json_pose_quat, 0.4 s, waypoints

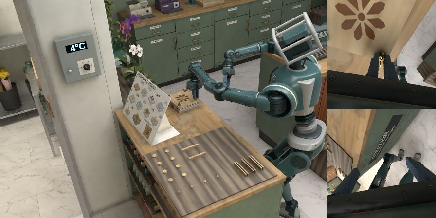R 471 -108 964, -16 55 -82, 19 -80 -57, 110. L 612 46 933, 1 0 -100, -32 -95 0, 13. Base. Camera -324 1636 2034, 51 -67 -54, -83 -56 -9
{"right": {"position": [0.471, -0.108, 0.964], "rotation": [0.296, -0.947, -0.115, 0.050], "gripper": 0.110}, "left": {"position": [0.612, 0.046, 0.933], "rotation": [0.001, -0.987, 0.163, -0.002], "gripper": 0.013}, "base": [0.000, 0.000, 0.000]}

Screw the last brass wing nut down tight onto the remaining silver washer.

{"left": {"position": [0.612, 0.046, 0.932], "rotation": [0.000, -0.987, 0.162, -0.003], "gripper": 0.043}}
